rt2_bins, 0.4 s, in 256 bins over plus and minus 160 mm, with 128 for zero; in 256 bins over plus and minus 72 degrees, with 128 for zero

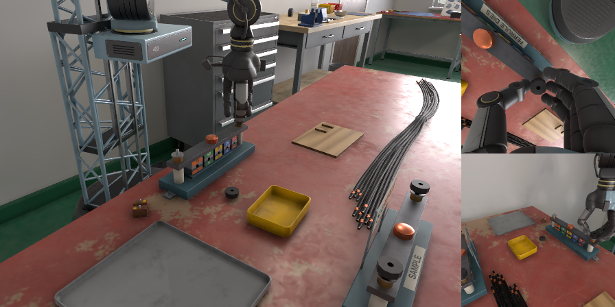R 532 -226 122, -2 4 -100, -41 91 4, 29, tips 0 -26 175, 30 18 176, 0 26 178, -30 18 176. Camera 812 -1106 477, -29 84 -47, 94 34 3

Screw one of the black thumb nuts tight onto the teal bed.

0 128 128 128 128 128 54 233 128 127 129 128 129 128 128 129 128 128 129 128
